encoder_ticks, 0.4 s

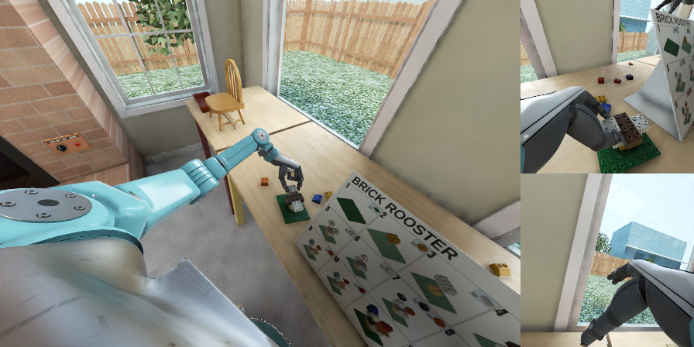R joints 31 13 13 128 -6 -78 41, 571 -393 313, 70 1 -71, 51 -70 50, 96, tips 15 -12 123, 21 106 124, 4 106 125. L joints 54 25 -26 51 88 -81 -30, 560 191 77, -43 -49 -76, -75 66 1, 14, tips 15 -27 124, 15 -68 125, 7 -44 63. Torso joints 251. Base. Head 36 46. Camera 156 47 584, 56 41 -72, 59 -81 0
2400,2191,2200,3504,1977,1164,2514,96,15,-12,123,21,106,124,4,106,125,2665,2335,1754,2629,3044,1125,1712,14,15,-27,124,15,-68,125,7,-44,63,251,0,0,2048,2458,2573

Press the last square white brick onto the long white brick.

2400,2191,2200,3504,1977,1164,2514,96,15,-12,123,21,106,124,4,106,125,2639,2348,1758,2677,3040,1139,1721,0,16,-43,119,17,-51,120,7,-44,63,251,0,0,2048,2458,2573
